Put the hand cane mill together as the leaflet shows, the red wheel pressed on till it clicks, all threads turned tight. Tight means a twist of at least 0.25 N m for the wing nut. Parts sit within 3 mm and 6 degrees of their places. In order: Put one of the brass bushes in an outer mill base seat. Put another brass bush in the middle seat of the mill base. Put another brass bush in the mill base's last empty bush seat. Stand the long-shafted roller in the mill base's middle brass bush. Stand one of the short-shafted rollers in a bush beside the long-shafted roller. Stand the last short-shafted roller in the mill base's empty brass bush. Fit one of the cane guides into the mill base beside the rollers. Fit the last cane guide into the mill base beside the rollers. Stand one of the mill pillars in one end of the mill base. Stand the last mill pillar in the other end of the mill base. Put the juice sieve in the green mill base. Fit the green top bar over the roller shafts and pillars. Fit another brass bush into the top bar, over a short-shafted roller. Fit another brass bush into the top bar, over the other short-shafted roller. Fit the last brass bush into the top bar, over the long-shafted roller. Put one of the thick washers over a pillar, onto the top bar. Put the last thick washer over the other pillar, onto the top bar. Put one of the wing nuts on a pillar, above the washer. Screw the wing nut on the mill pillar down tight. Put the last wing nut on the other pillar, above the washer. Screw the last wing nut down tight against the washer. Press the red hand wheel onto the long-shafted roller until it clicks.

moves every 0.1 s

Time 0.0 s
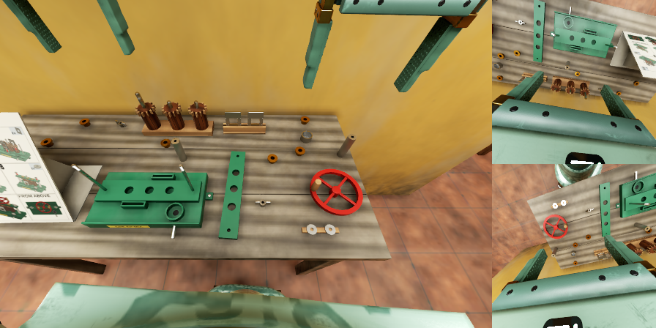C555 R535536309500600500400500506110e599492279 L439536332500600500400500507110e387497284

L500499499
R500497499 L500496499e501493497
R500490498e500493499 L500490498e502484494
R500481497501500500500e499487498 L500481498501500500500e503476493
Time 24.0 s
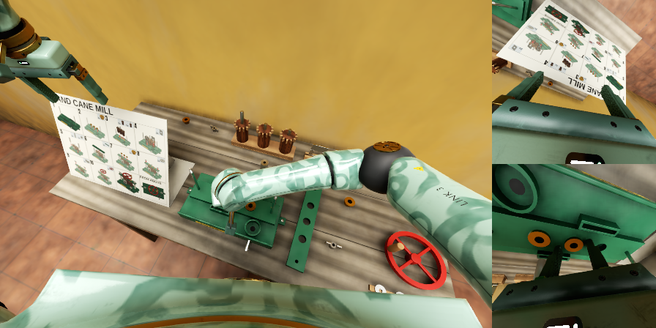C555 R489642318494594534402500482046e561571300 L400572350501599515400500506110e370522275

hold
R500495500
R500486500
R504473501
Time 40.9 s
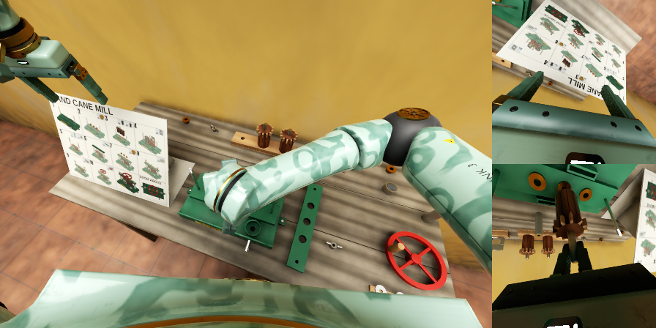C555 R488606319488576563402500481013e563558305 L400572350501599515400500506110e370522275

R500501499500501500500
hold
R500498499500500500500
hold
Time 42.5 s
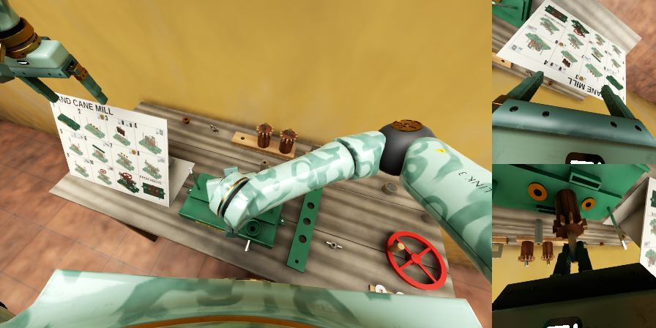C555 R489614320487577563402500481013e564562304 L400572350501599515400500506110e370522275

hold
hold
R501502500
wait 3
R500500500
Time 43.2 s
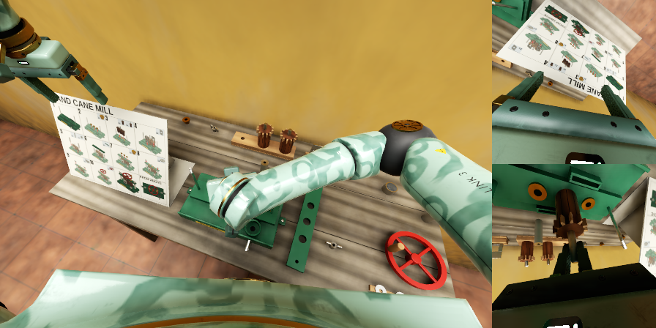C555 R489614320487577563402500481013e564562304 L400572350501599515400500506110e370522275

R500500500500500500512
hold
hold
hold
R501498499
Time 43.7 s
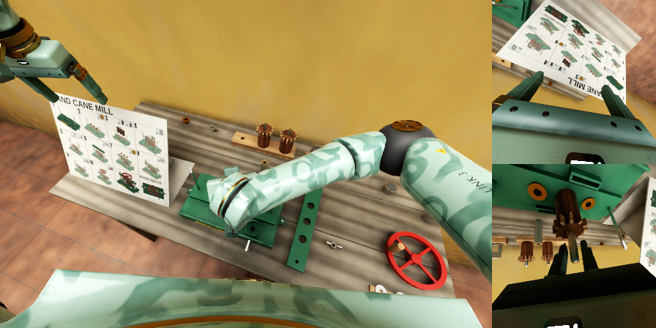C555 R489614320487577563402500481025e564562304 L400572350501599515400500506110e370522275

R501490499
R500481500e500487504
R500472501e500481506
R502468504e503479506
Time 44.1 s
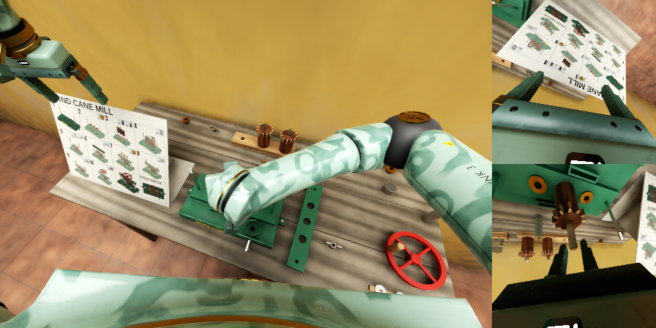C555 R489606320487577563402499480025e564558305 L400572350501599515400500506110e370522275

R509473519497500499500
R515481535494500499508
R519490544493500499500
R521498547493500498500
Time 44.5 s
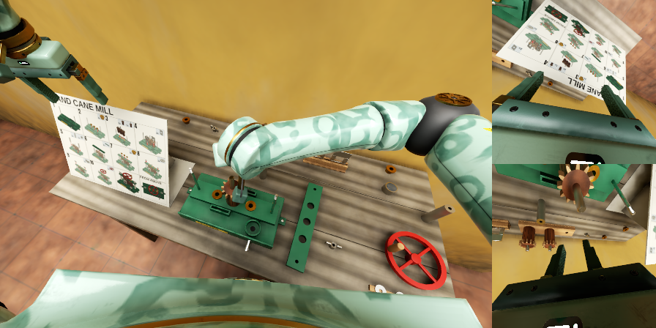C555 R494598333488581557402499480033e572551306 L400572350501599515400500506110e370522275

R521502547493500498500
R521504546493500498500
R521506546493500499500
R521507546493500499500
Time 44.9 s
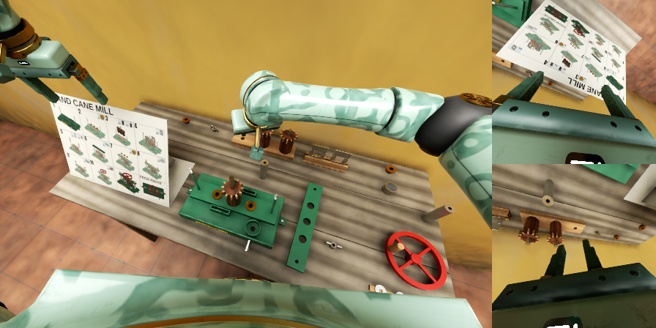C555 R503599353490587548402499481033e577551305 L400572350501599515400500506110e370522275

R521509546493500498500
R520511545493500498500
R519514544493500498500
R518518541494500498500
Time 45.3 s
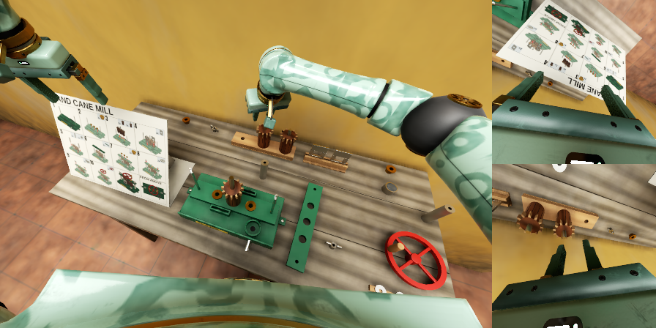C555 R512604374492592538402500481033e571552306 L400572350501599515400500506110e370522275

R513522530496500499500
R509524519498500499500
R504519508499500499500
R501513502
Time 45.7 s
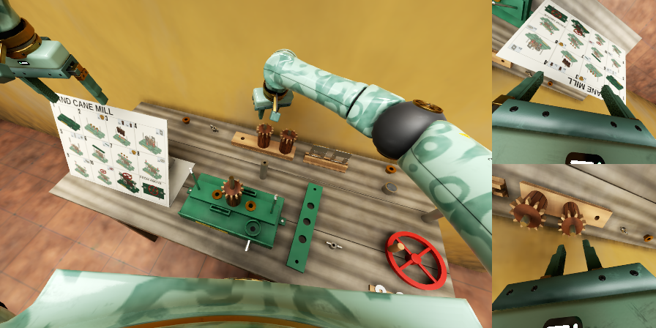C555 R517612383493594533402500481033e562555306 L400572350501599515400500506110e370522275

R499508500
R499505499
hold
hold
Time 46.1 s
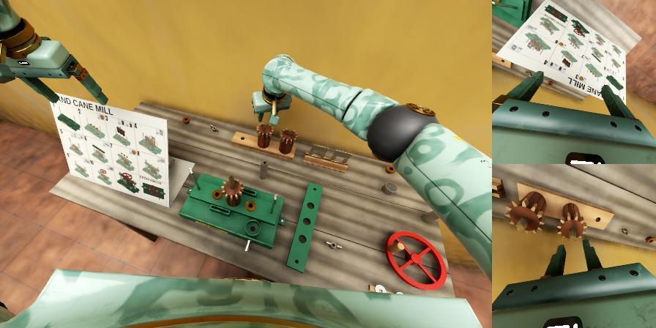C555 R517615384494594534402500481033e561556306 L400572350501599515400500506110e370522275

hold
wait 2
R500505498500500500492
R500511498
R500515498
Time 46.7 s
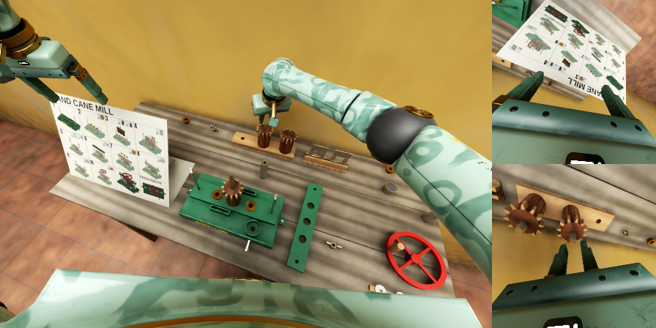C555 R517617383494594533402500481025e561557306 L400572350501599515400500506110e370522275

R500515499
R500513499
R500510499
R500505500
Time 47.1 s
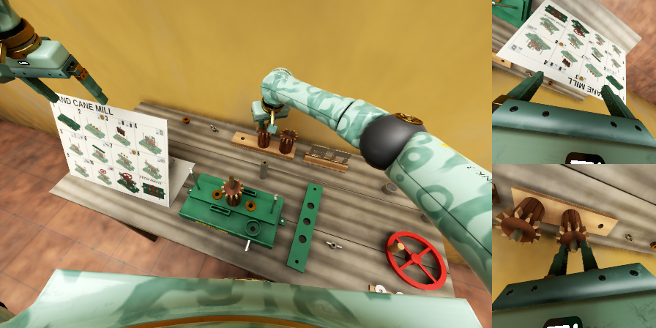C555 R517623383494594534402500481025e559560305 L400572350501599515400500506110e370522275

hold
R500500499
R500500499500500501475
hold
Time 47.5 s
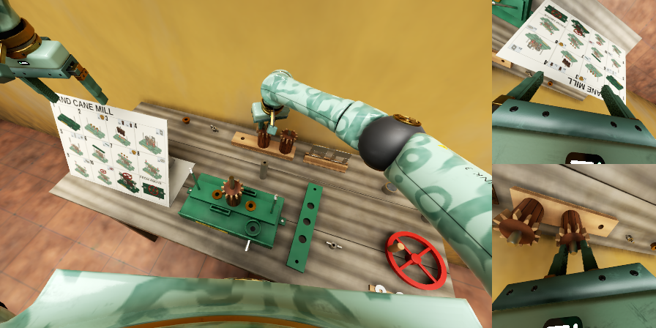C555 R517624383493594534402500481020e559560305 L400572350501599515400500506110e370522275

hold
hold
R500498499
R500490500
R500479500
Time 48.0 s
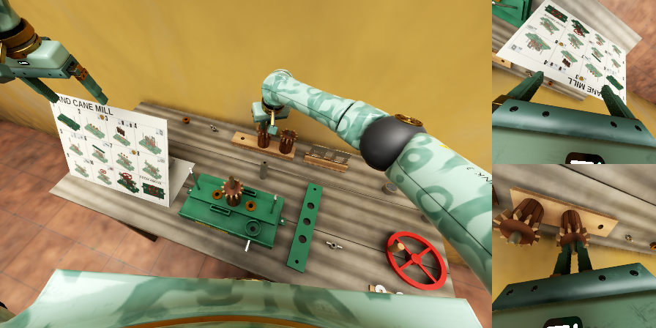C555 R517623383493594533402499481013e559560305 L400572350501599515400500506110e370522275

R498466497
R495458492501498500500e516480506
R485460481501494500500
R476468469500491500500
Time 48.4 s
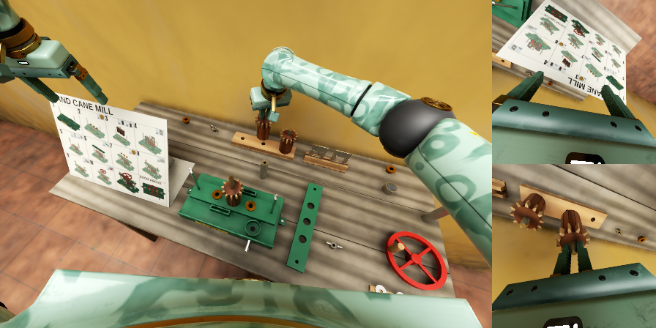C555 R513607379492594534403500477013e566553306 L400572350501599515400500506110e370522275

R470480461500490500500
R467490457500489500500
R466498456500488500500
R466503456500488500500
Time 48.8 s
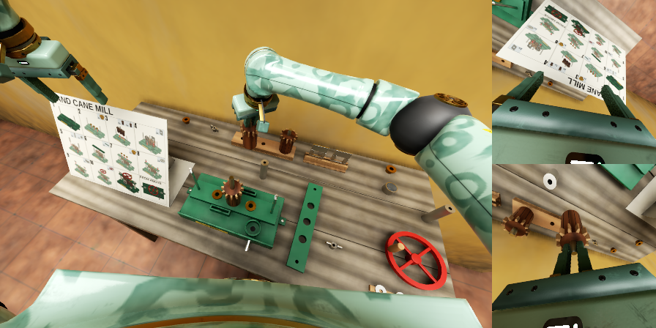C555 R500603361487594532408500462013e568552306 L400572350501599515400500506110e370522275

R466505455500488501500
R466505455499488501500
R466506455499488500500
R467506456500488500500
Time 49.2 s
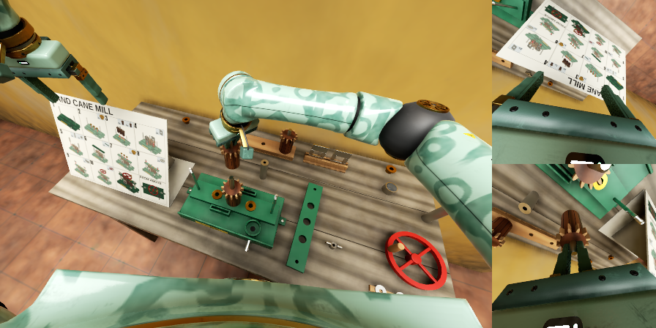C555 R485606342481594529416500446013e564555306 L400572350501599515400500506110e370522275

R471505460500489500500
R476504465500491501500
R485505472500494501500
R494506479
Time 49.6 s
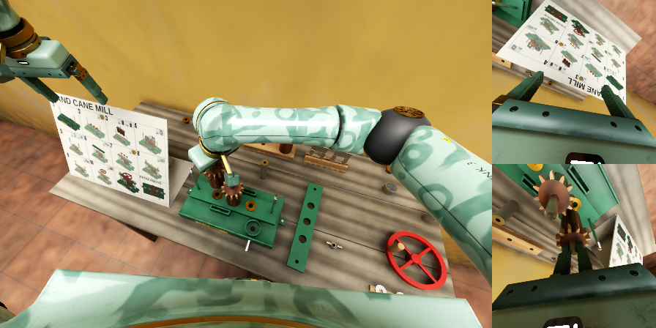C555 R475609327477594526424500435013e559557306 L400572350501599515400500506110e370522275

R499505485
R501504489
R501502492
hold
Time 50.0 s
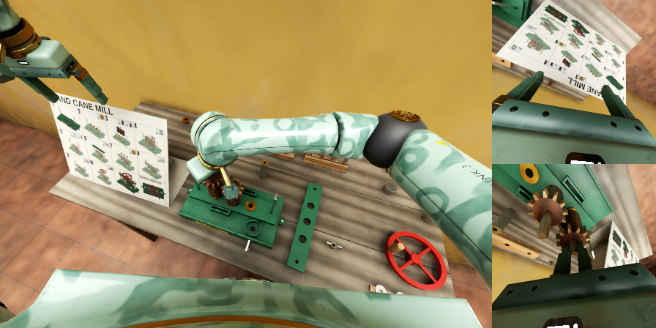C555 R475611322477594526424499435013e559559305 L400572350501599515400500506110e370522275

R501499498
hold
hold
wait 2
R499502500500499499500
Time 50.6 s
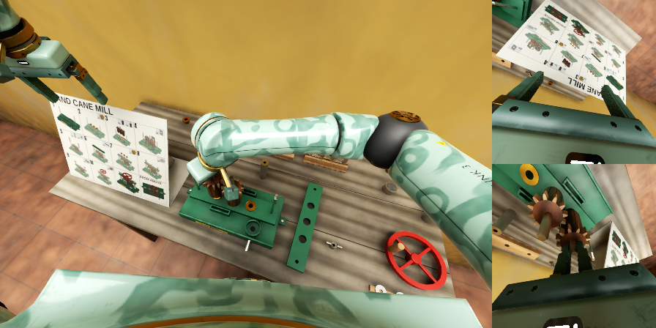C555 R475611322477594526424500435013e559559305 L400572350501599515400500506110e370522275

R499505500
R500507500
R501507500
R501507500
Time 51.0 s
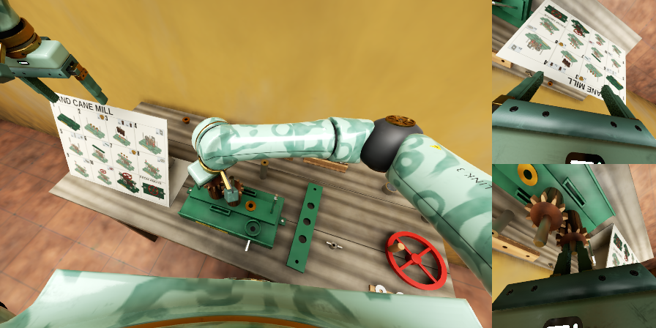C555 R474615322478594526425500434013e558561304 L400572350501599515400500506110e370522275

R500507499
R500506499
R500505499
hold
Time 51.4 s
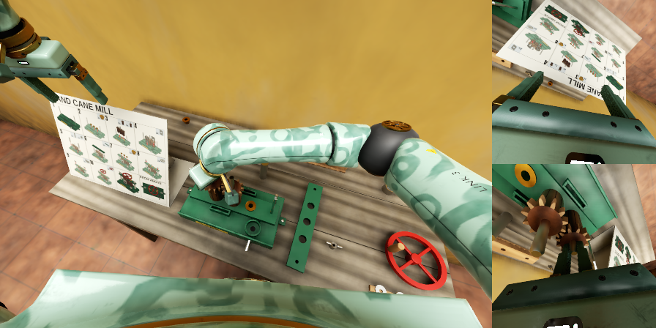C555 R474618322478594526425500434013e558563304 L400572350501599515400500506110e370522275

R500501499
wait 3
R500500499
R500500500500500499512
R500499500
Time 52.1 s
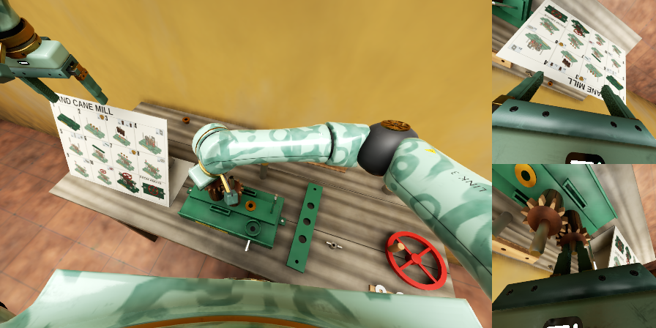C555 R474618322479594526425501434025e558562304 L400572350501599515400500506110e370522275

hold
hold
R500498499
R500490499
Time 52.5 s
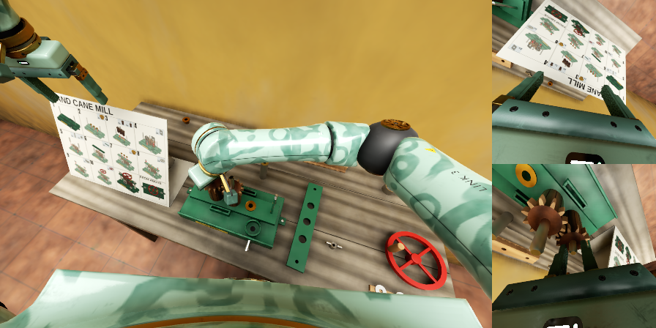C555 R474617322479594526425501434025e558562304 L400572350501599515400500506110e370522275

R502481501
R510474508
R519471516499500499508
R530477525498500498500
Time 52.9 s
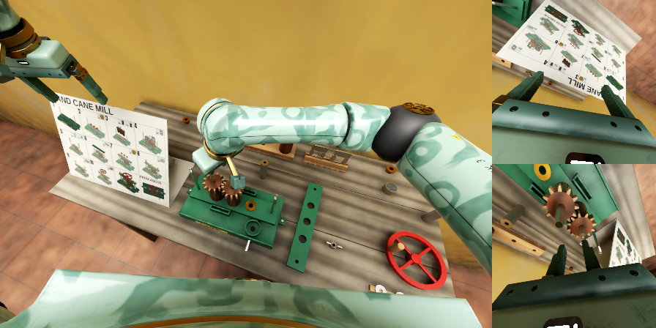C555 R480606327479595525425501434033e562556306 L400572350501599515400500506110e370522275

R538486531497500498500
R541493534497500498500
R542496535497500498500
R542498535498500498500
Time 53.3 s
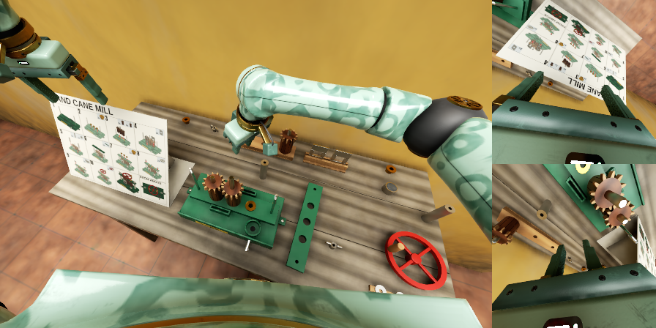C555 R498603342482596521425500434033e574552305 L400572350501599515400500506110e370522275

R542500535498500497500
R542501535498500497500
R542500535497500498500
R542501534497500498500
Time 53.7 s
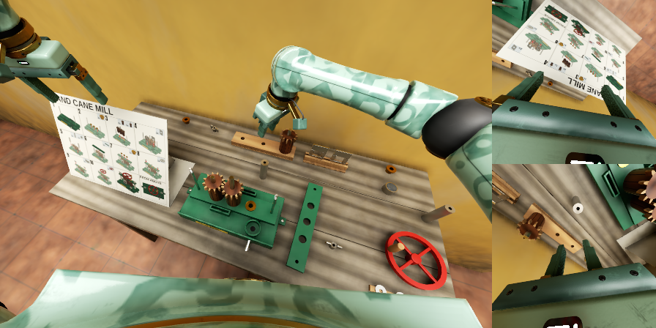C555 R516603357485597517425500434033e581551304 L400572350501599515400500506110e370522275

R541503534498500497500
R541506534498500497500
R539511532498500498500
R531517524499500498500
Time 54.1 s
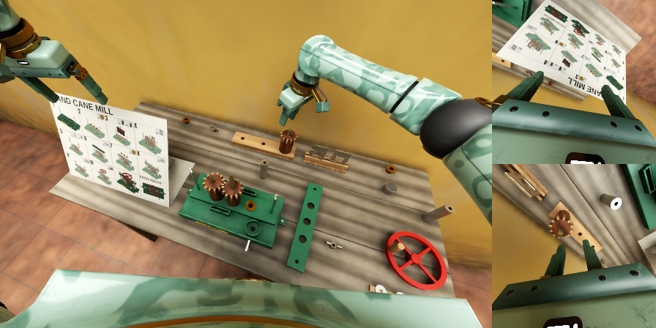C555 R533607372488598513425500434033e580552304 L400572350501599515400500506110e370522275

R520521516
R510519508500501499500
R502513502
R500508500
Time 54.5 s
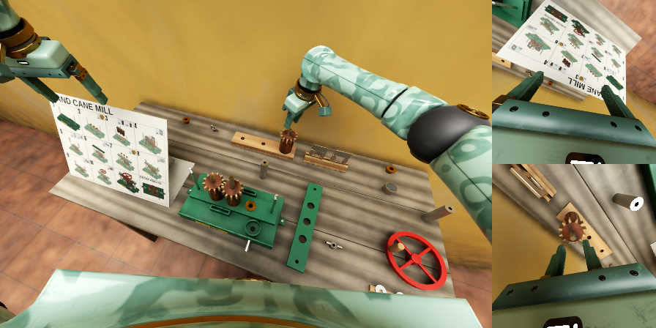C555 R537614375489599513425500434033e577555304 L400572350501599515400500506110e370522275

R500504499
hold
R500500500
hold
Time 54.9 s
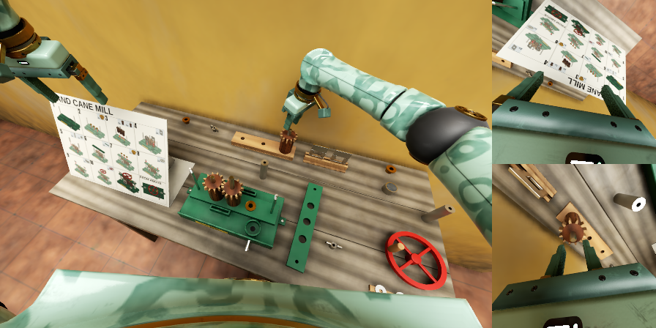C555 R537615375489599513425500434033e577555304 L400572350501599515400500506110e370522275

hold
hold
R500505499500500500492
R500512500
R500516500
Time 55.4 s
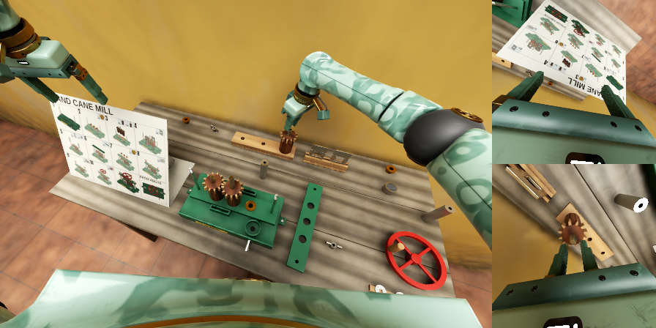C555 R538617375489599513425500434025e576557304 L400572350501599515400500506110e370522275

R499516500
R500514499
R500511499
R500506499
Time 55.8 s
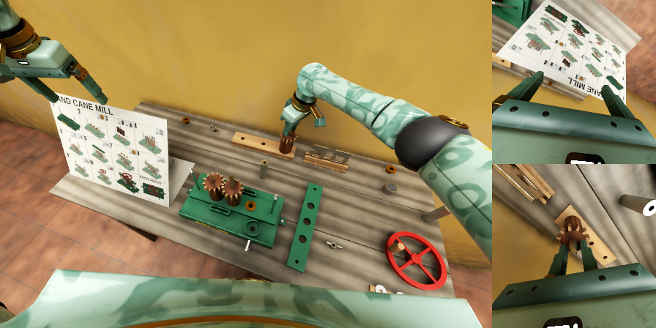C555 R537624375489599513425500434025e574560303 L400572350501599515400500506110e370522275

hold
hold
R500500500500500501475
hold
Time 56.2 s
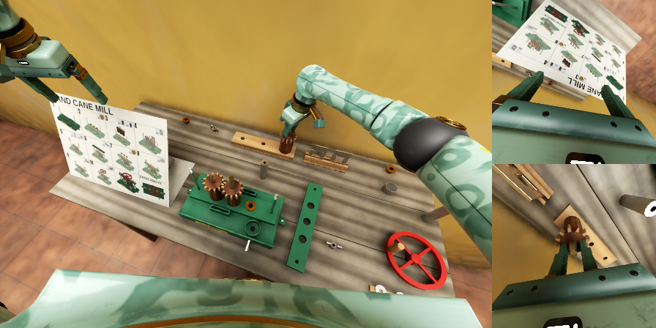C555 R537624375489598513425500434014e574560303 L400572350501599515400500506110e370522275

R500499499500500500500
hold
R500494500
R501485500
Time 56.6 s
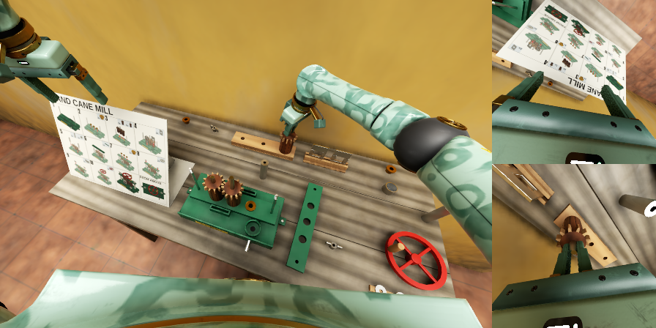C555 R537624375489599513425500434013e574560303 L400572350501599515400500506110e370522275

R499471498
R498459494
R493455486501500500500
R486460473e524481497
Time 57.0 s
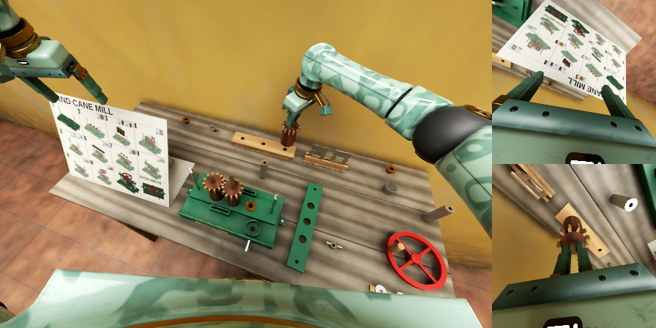C555 R536609372489598514424500434013e580554303 L400572350501599515400500506110e370522275

R481469461e524484496
R478478454e520488495
R476487451
R475492449
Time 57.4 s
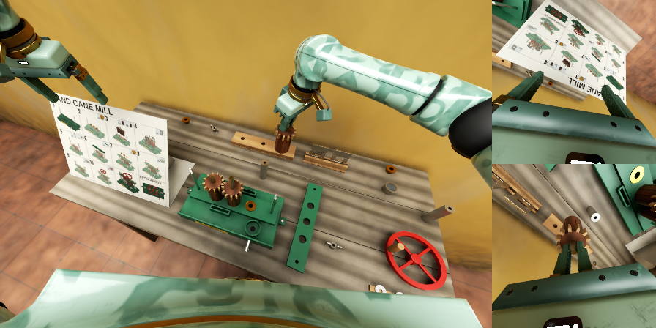C555 R526600354489598514424501434013e589548301 L400572350501599515400500506110e370522275

R475497449500500500500
R474499449
R474501449
R475504449
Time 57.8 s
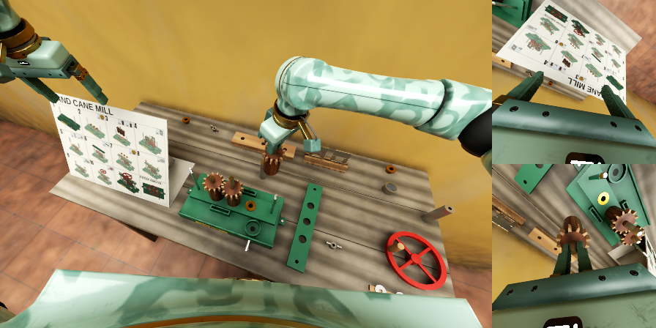C555 R516600332489598514424501435013e590547301 L400572350501599515400500506110e370522275

R477510454
R481517463
R486520473
R489518482
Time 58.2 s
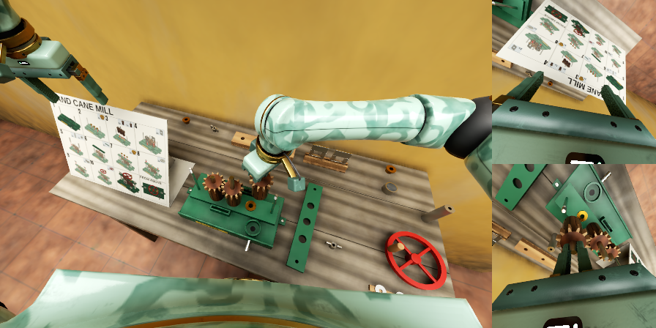C555 R507607316489598514424501435013e585550303 L400572350501599515400500506110e370522275

R490512488
R492507491
R494503493
R496501495
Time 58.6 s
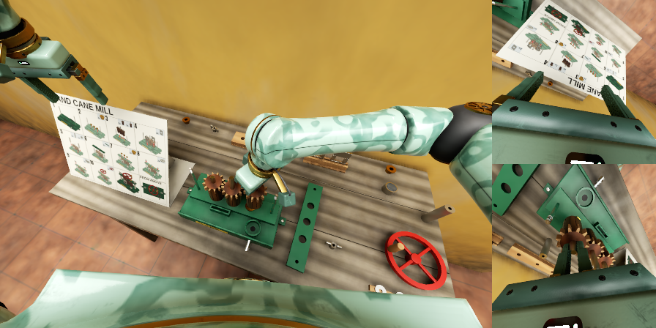C555 R504611312489599513424500434013e582553303 L400572350501599515400500506110e370522275

hold
hold
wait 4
R498500500
R495502502500500501500
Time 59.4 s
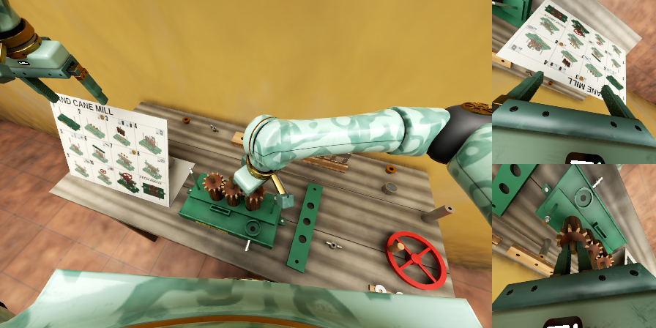C555 R503612312489599513424500434013e581553303 L400572350501599515400500506110e370522275

R495504502
R497505501
R499506500
R500506499e500509498
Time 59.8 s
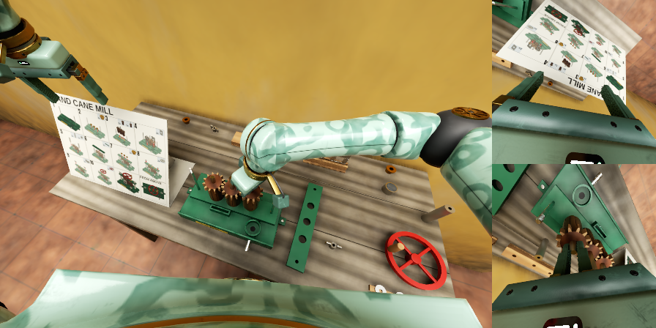C555 R502615313488598513425500434013e580556303 L400572350501599515400500506110e370522275

R501507499
R501507499
R500506499
R500504499
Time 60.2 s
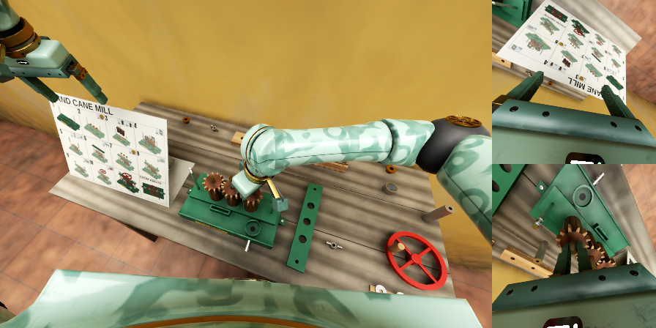C555 R502618312488598513424500434013e580559302 L400572350501599515400500506110e370522275

R500502500
R500501500
hold
R500500499500500500500
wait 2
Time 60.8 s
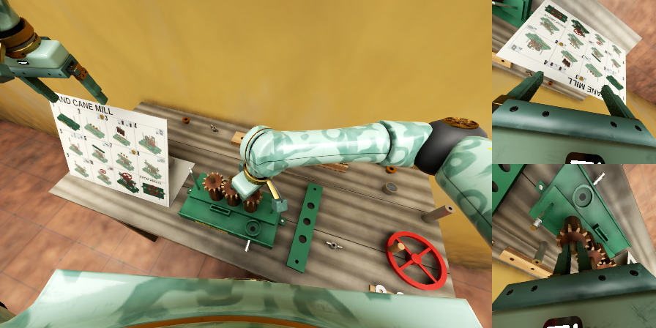C555 R502619313488598513425500434013e579559302 L400572350501599515400500506110e370522275

R500500499500500500512
R500498500
R500490500
R501482501500501500500
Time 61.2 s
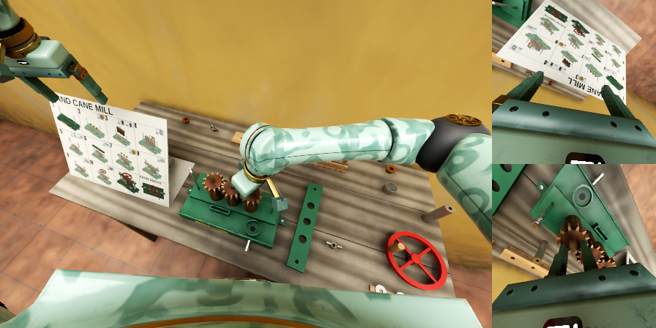C555 R502616313488598513424500434025e579558302 L400572350501599515400500506110e370522275

R508475506500504500500
R517473513499508500540
R527481522498512500500
R535491529497516499500
